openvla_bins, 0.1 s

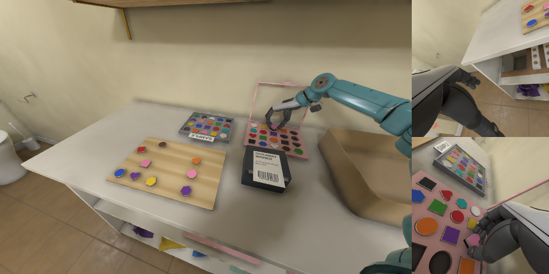R 315 -56 629, -1 78 63, -79 -39 47, 24, tips 14 26 125, 24 66 125, 7 65 126. L -446 221 200, 0 79 62, 41 56 -72, 96, tips 15 12 123, 21 -106 124, 4 -106 125. Base. Head -24 38. Camera 381, 0 -79 -62

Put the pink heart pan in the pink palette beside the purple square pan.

128 129 129 128 129 129 25 128 127 128 128 128 128 128 128 128 128 128 128 128 128 128 255 128 128 128 128 128 128 128 128 128 128 128 128 128 128
